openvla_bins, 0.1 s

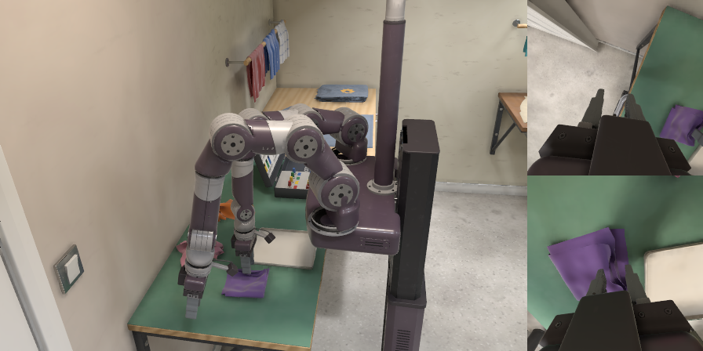R -51 302 1565, 6 88 47, 20 -47 86, 36. L -188 352 1244, -16 89 42, 6 -41 91, 40. Base. Camera 1040, -6 -88 -47

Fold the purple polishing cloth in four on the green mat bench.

128 128 128 128 128 128 98 128 128 128 128 128 128 107 128 128 128
